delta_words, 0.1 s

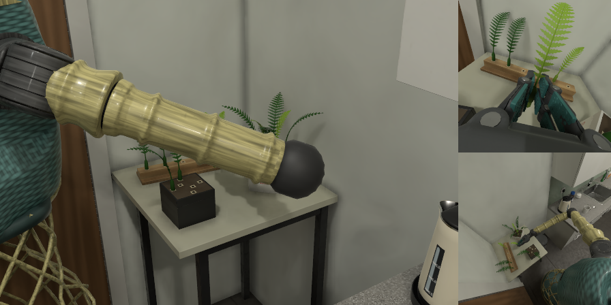R -69 757 1561, -45 34 82, 88 2 47, 11. Base. Camera 893, -1 44 90, 100 3 0

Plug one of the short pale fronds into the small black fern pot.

R left 18 up 23 near 55 tipnear 1 ccw 14 tipleft 1 close 11 B500500500
